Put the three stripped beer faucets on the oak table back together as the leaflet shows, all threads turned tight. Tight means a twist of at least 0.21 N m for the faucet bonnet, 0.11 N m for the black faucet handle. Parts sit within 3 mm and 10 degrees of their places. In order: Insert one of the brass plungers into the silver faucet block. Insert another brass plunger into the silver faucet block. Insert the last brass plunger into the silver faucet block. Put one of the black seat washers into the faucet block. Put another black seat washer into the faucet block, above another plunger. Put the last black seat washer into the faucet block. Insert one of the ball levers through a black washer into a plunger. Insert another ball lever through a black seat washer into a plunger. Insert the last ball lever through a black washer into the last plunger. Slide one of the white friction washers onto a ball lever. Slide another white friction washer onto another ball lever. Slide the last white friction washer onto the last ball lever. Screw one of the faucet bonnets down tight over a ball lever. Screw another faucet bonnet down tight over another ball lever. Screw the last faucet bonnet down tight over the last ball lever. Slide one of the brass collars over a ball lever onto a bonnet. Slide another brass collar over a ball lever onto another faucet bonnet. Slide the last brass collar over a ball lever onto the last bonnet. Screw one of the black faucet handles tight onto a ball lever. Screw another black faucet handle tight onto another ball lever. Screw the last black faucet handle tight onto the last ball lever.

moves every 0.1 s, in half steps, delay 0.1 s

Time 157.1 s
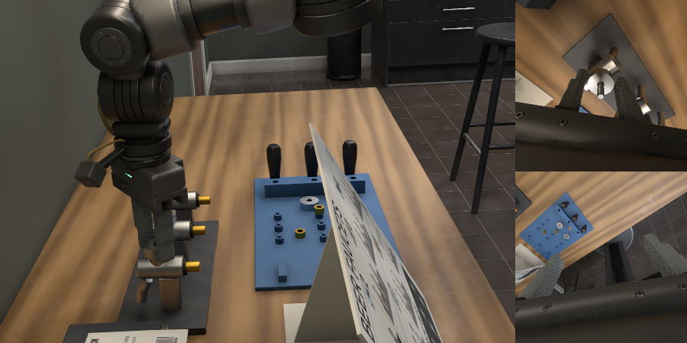C524 R524515580500600500537500593110e584425609 L460616446500600500432500573039e516530437

hold
L500500500500500500461
hold
hold
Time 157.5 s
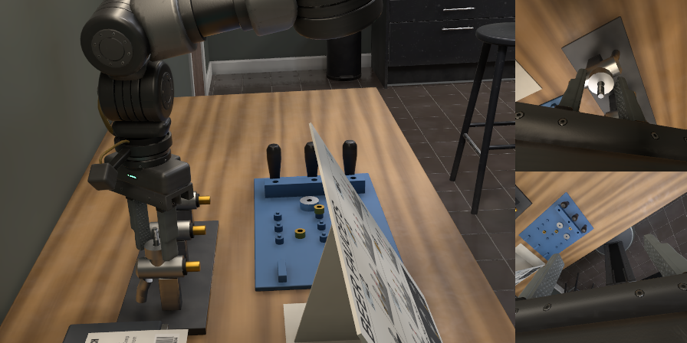C524 R524515580500600500537500593110e584425609 L460616446500600500423500564039e516530437

hold
L499498502500508500500
L499498502500542500500
L499498502500580500500
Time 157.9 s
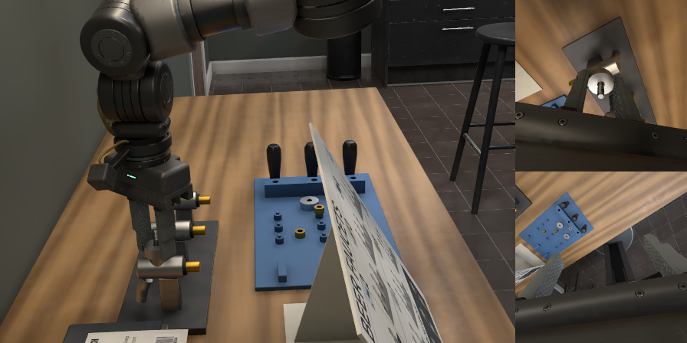C524 R524515579500600500537500593110e584425609 L460616446500600500424500565032e516530437

L500498500500602500500
L500498500500606500500
L500498500500606500500
L500498500500606500500
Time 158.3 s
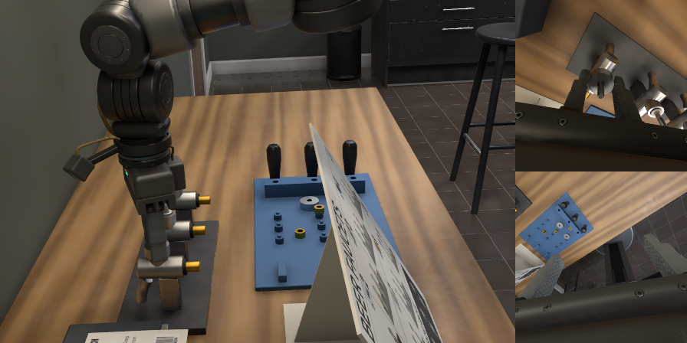C524 R524515580500600500537500593110e584425609 L460616446500600500477500597032e516528437

L500498500500608500500
L500498500500606500500
L500498500500606500500
L500498500500608500500e497482497
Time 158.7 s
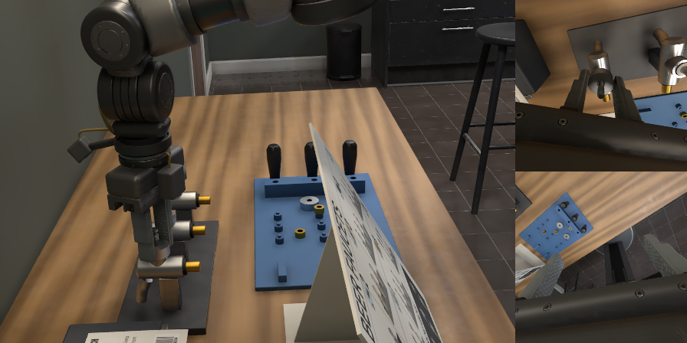C524 R524515580500600500537500593110e585425609 L460616446500600500549500587032e516527437

L500498500500608500500
L501498498500608500500
L501498498500608500500
L499498497500606500500
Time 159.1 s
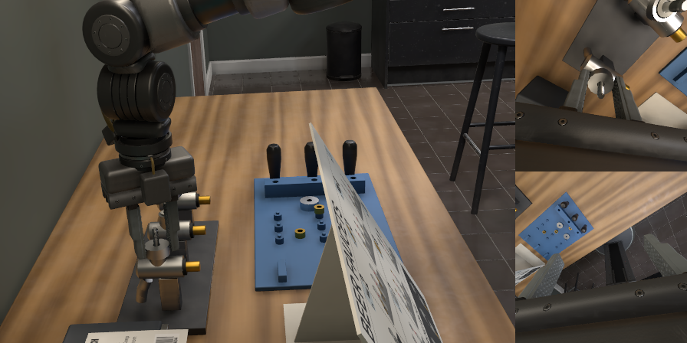C524 R524515580500600500537500593110e585425609 L460616446500600500596500529032e515524436

L498498499500608500500
L498500499499602502500
L499500502500568500500
L499500502500528500500
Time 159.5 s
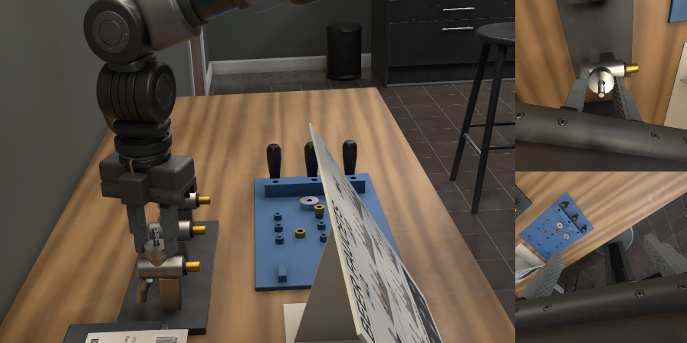C524 R524515579500600500537500593110e585425609 L460616446500600500591500458032e514521436

hold
hold
L500500500500500500510
L500500500500500500509
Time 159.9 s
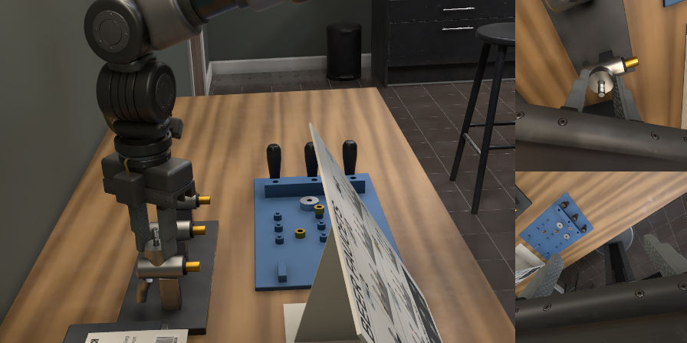C524 R524515579500600500537500593110e585425609 L460616446500600500585500448032e514521436

hold
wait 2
L502498501
hold
hold
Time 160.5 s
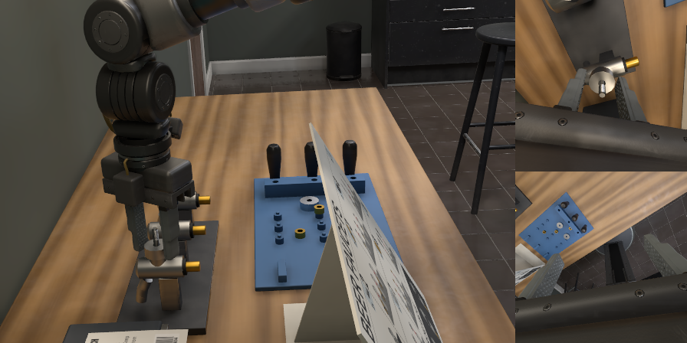C524 R524515580500600500537500593110e585425609 L460616446500600500585500448041e514521436

hold
L500488500
L500472500
L499450502
L505438506e505460483
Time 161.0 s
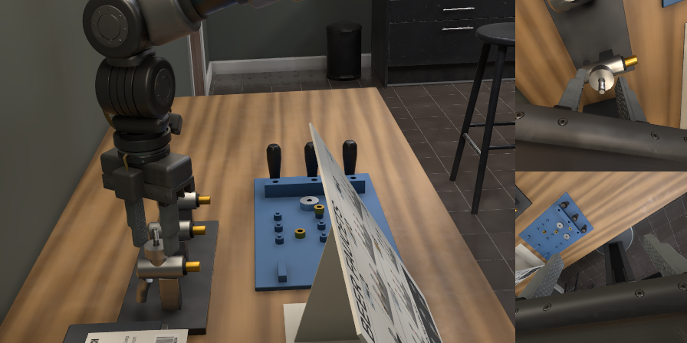C524 R524515580500600500537500593110e585425609 L460613446500600500585500448041e515520435

L515442519500496500500e511456478
L530456537500490500500e512458476
L547476563500480500500e513476479
L559492579500472500500e511492485
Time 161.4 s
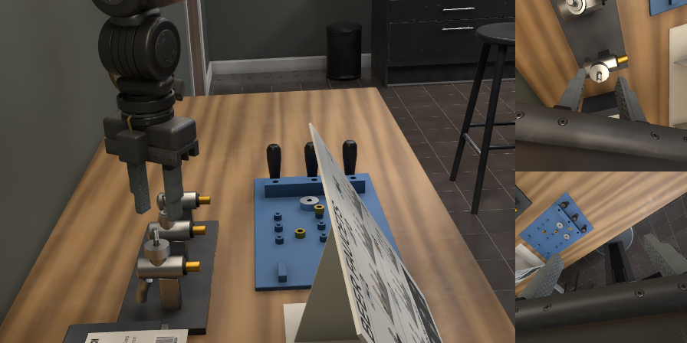C524 R524515579500600500537500593110e585425609 L463602450500600500587500450041e516512431

L567506588501466498500
L568514590501462498500
L568522590501460498500
L566526590500460500500
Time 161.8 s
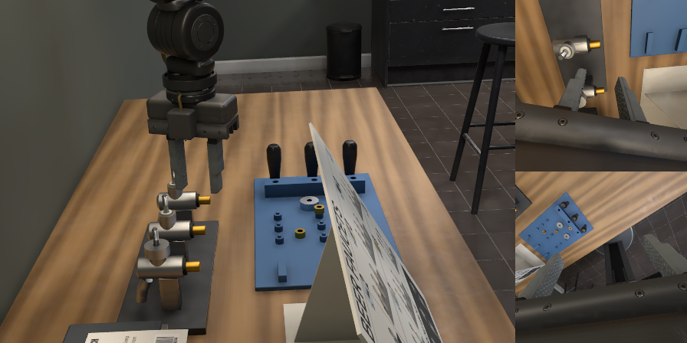C524 R524515579500600500537500593110e585425609 L476602466500600500596500471041e518512429

L567528588501462498500
L566530590503462499500e475516538
L567534588502460501500e471512547
L566534585500462500500
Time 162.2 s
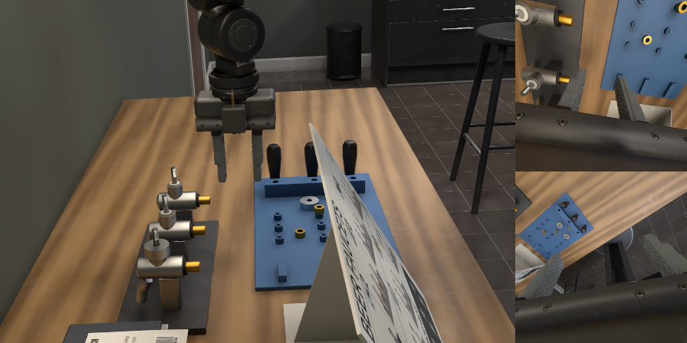C524 R524515579500600500537500593110e585425609 L489608484500600500600500498041e514517435

L568538586501462498500
L566540585501462498503
L561544580500464500500
L555546574500470500500
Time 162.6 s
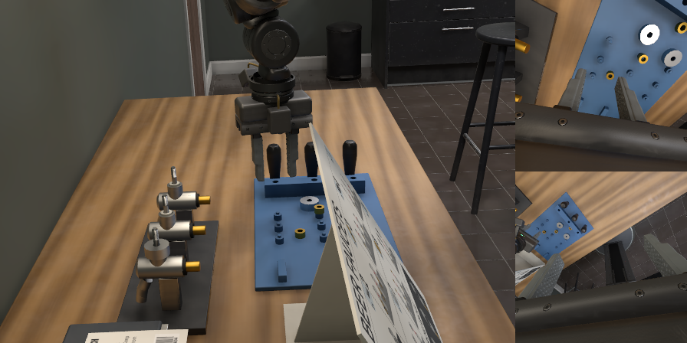C524 R524515580500600500537500593110e585425609 L502616502500600500597500525043e509523447

L547546563502476501500
L540542552502480501500e494538553
L530536537500486500500e496528541
L519528525500492500500
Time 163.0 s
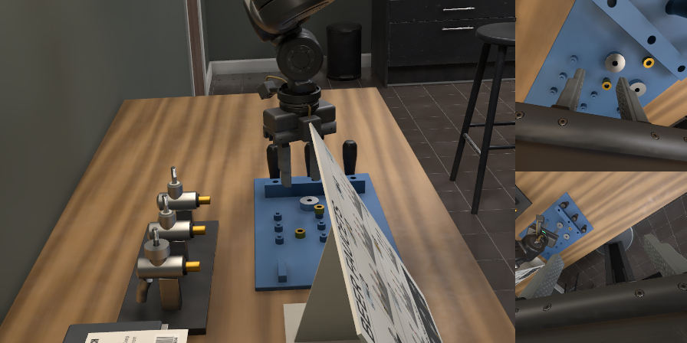C524 R524515580500600500537500593110e585425609 L512625515500600500591500542044e506533459

L510520514
L505512506
hold
hold
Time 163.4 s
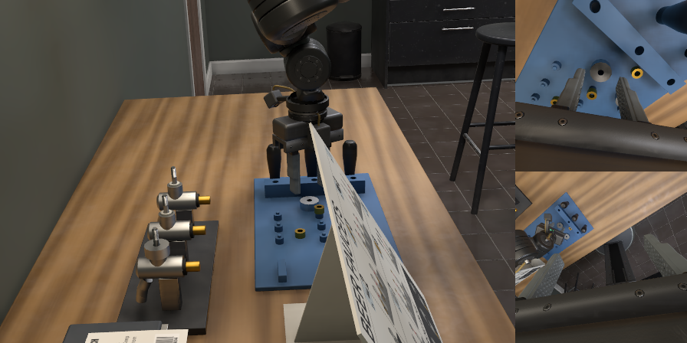C524 R524515580500600500537500593110e585425609 L515629519500600500589500545044e506536464

hold
L500508500
L500520500
L501530498
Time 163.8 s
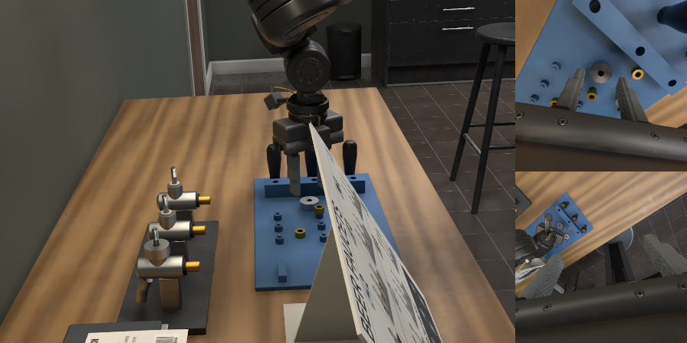C524 R524515580500600500537500593110e585425609 L515631518500600500589500545044e506537464

L501532498
L500526500
L502518501
L500508500
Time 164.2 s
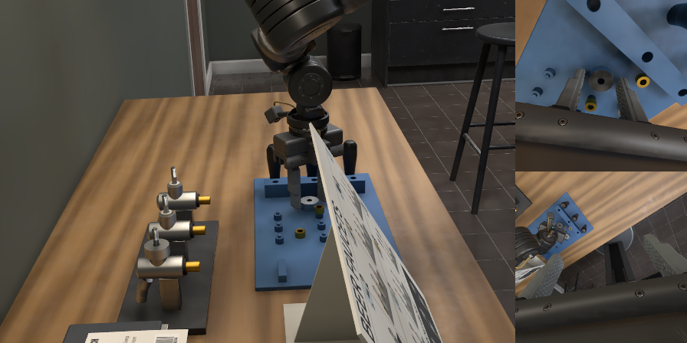C524 R524515579500600500537500593110e585425609 L515637518500600500589500545044e508540464

hold
hold
L500500500500498500460
L500500500500500500460
L500500500500500500460
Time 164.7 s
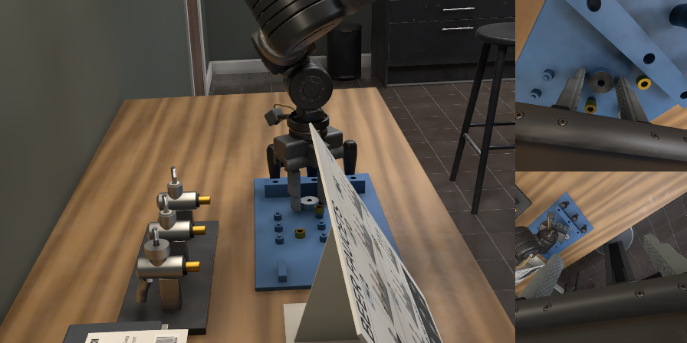C524 R524515580500600500537500593110e585425609 L515637518500600500589500546034e508541464

L500500500500500500466
hold
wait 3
L500488500
L498474499
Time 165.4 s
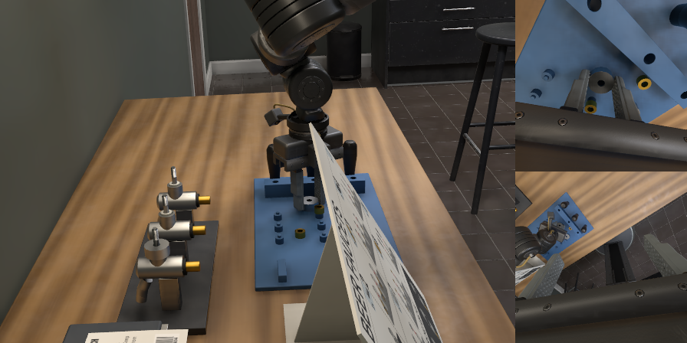C524 R524515580500600500537500593110e585425609 L515637518500600500589500546032e508541464

L490452491500496500500
L477436478500488500500
L459428464501478498500
L442428451500470500500e494430452
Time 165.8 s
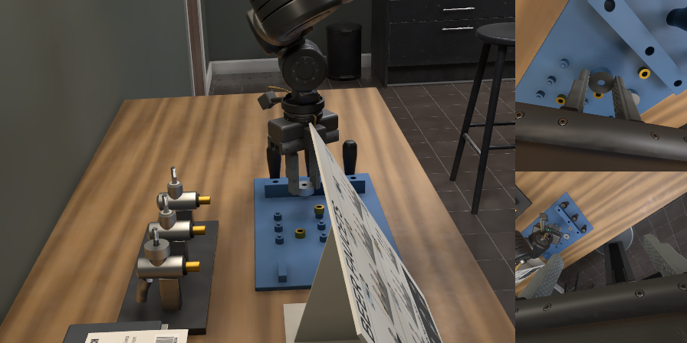C524 R524515580500600500537500593110e585425609 L512627515499600500586500550032e507536461

L432436441500464500500e497424449
L429442438500464500500e503432449
L428448436501464498500
L424450435500462500500
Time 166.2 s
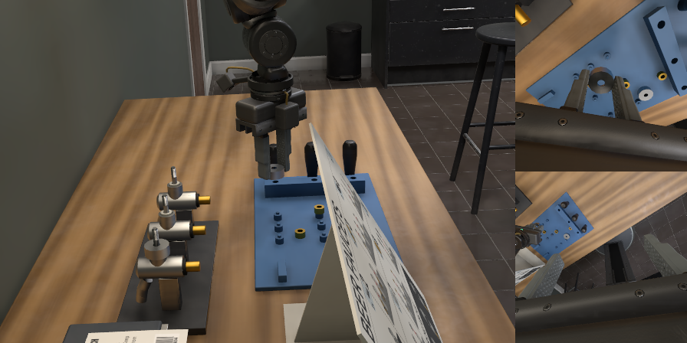C524 R524515579500600500537500593110e585425609 L498614504500600500572500570032e507522450

L423454432500462500500
L423456432498464499500
L423460432498464499500e506458481
L422466434499464502500e502460488
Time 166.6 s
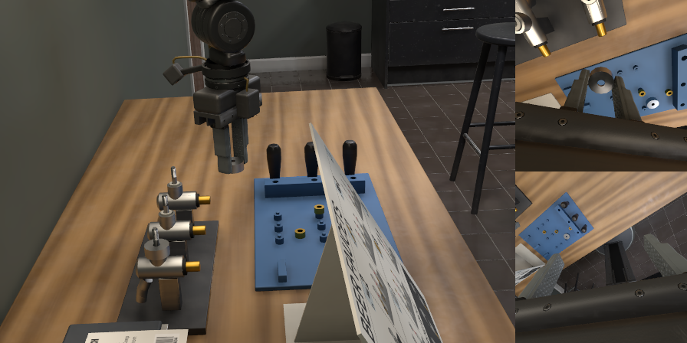C524 R524515579500600500537500593110e585426609 L483605490501600500551499586032e510515442

L423474436499468502500
L431482439500472500500
L441490446500478500500
L452496458499482502500
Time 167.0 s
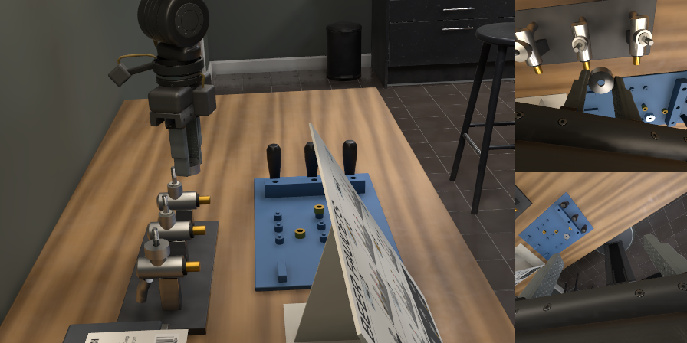C524 R524515580500600500537500593110e585425609 L468600477501600501531499595032e510509440

L463502470497488501500
L475506480497492501500
L487508490
L495506496
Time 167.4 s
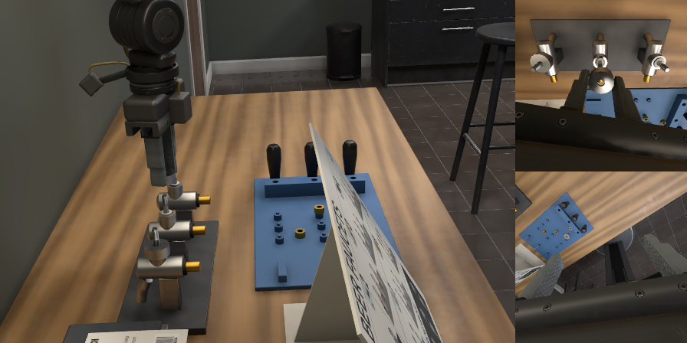C524 R524515579500600500537500593110e585425609 L461601471500600500523500597032e509510442

hold
hold
hold
hold
L502508501
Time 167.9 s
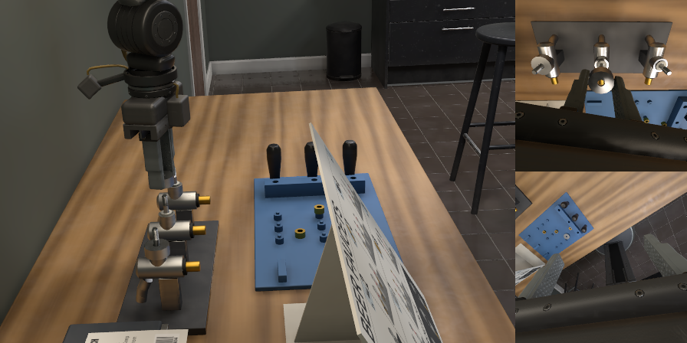C524 R524515579500600500537500593110e585425609 L460602471500600500523500597032e509510442

L502518501
L502524501
L500524500
L500530500
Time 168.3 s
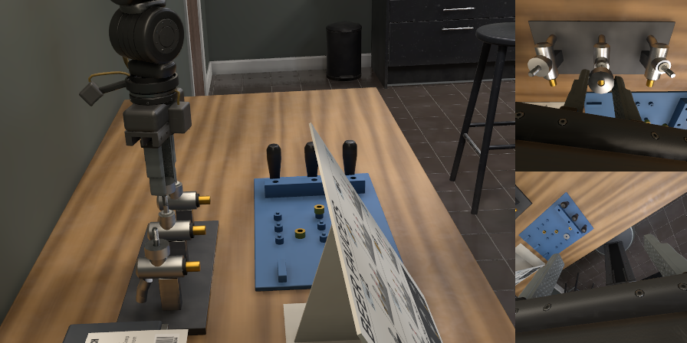C524 R524515580500600500537500593110e585425609 L461605471500600500523500597032e509512443

L499534502
L501532503
L502528501
L500520500
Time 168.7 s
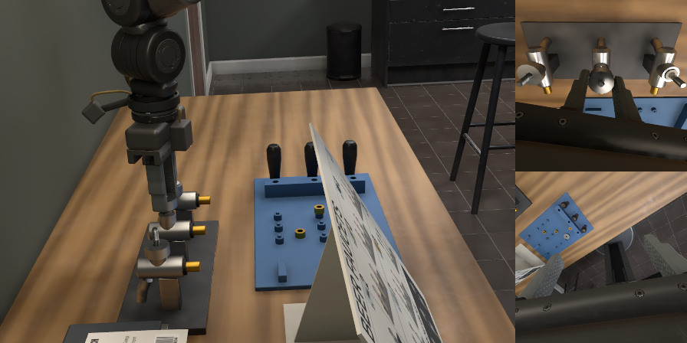C524 R524515580500600500537500593110e585425609 L461611471500600500523500597032e508516444

L500514500
L500506500
hold
hold
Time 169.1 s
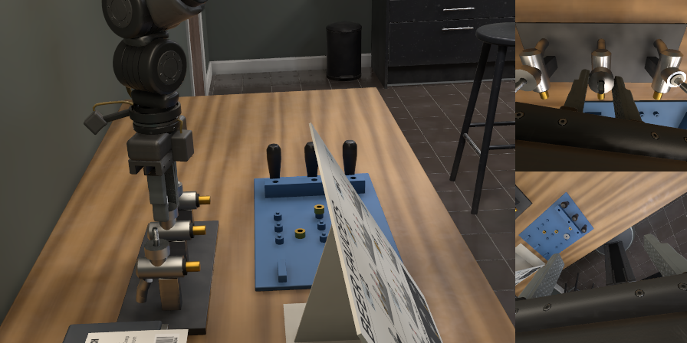C524 R524515580500600500537500593110e585425609 L461614471500600500523500597032e508517445

hold
L500502500500544500500e497488503
L500502500500588500500
L500502500500614500500
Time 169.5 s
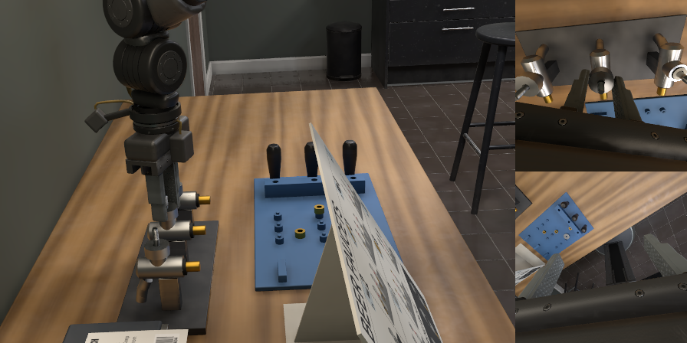C524 R524515580500600500537500593110e585425609 L461614471500600500541500591032e508517445

L502502501500614500500
L502502501500614500500e491480508
L502502501500614500500
L502502501500614500500
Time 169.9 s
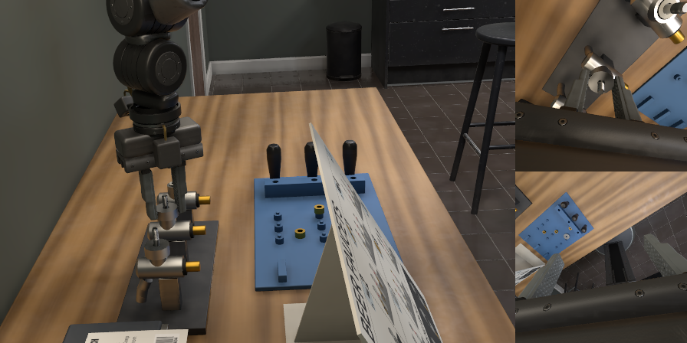C524 R524515579500600500537500593110e585425609 L461614471500600500594500534032e507513446

L502502501498614499500
L502502501498614499500
L502502501500614500500
L502502501500614500500e500498500
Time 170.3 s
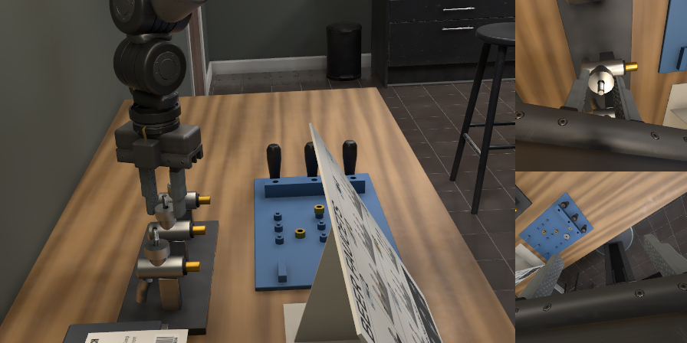C524 R524515580500600500537500593110e585425609 L461614471500600500590500456032e506510448

L502500501500614500500
L502500501500614500500e501502498
L502500501500614500500
L502500501500614500500e498504499
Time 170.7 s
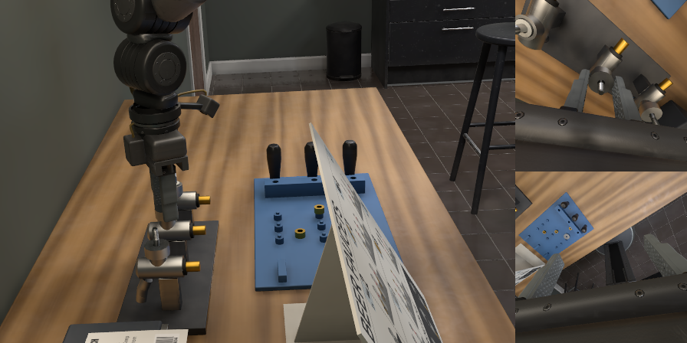C524 R524515580500600500537500593110e585425609 L460614471500600500521500402032e506508448

L502500501500614500500e501504498
L502500501500614500500
L502500501500614500500e498504499
L502500501500614500500
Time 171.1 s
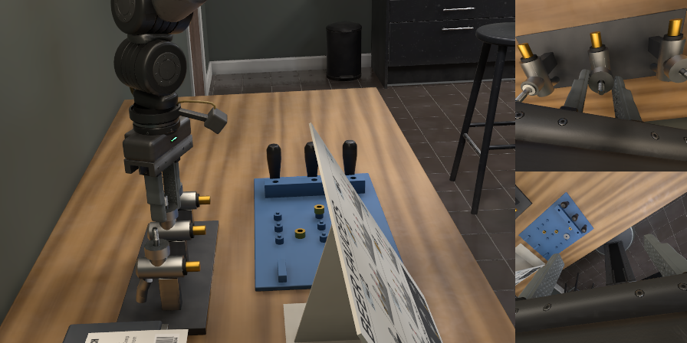C524 R524515580500600500537500593110e585425609 L460614471500600500453500412032e506508448

L503500499500614500500e501504496
L503500499500614500500
L503500499500614500500e498502499
L502500501498614499500
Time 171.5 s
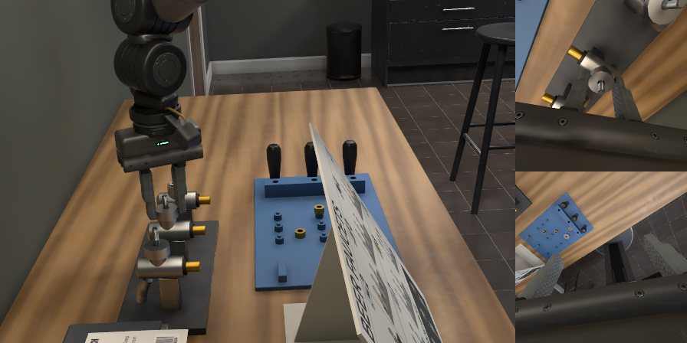C524 R524515580500600500537500593110e585426609 L461615471500600500404500472032e506509448

L502500501500614500500
L500500500500614500500
L500500500500606500500
L500500500500568500500
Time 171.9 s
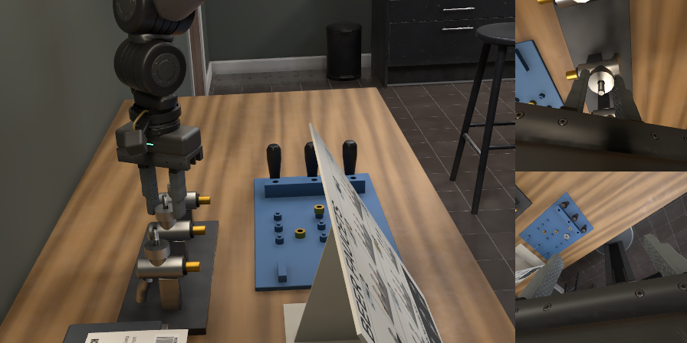C524 R524515580500600500537500593110e584425609 L461615471500600500413500549032e505506450

L500500500500528500500
hold
hold
hold
L501500498500500500510
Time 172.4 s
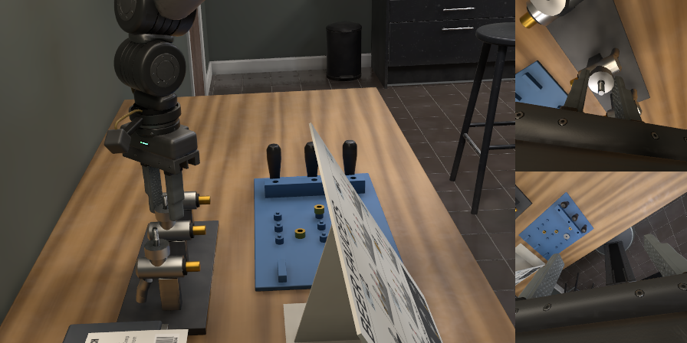C524 R524515579500600500537500593110e584425609 L461615471500600500425500566032e504505451

L501500498500500500507
hold
hold
L501498503500476500500
